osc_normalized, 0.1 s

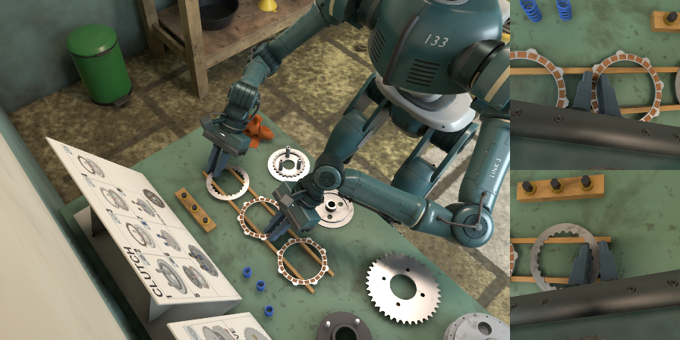R 565 -167 20, 58 11 -80, 19 -98 0, 13. L 569 62 19, 58 -15 -80, -23 -97 1, 10. Base. Camera 886 377 889, -38 -45 -81, -77 64 0

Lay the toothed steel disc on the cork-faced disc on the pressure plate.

[0.000, 0.000, 0.000, 0.000, 0.000, 0.000, 1.00, -0.016, -0.012, 0.062, 0.005, -0.013, -0.014, 1.00, 0.000, 0.000, 0.000]
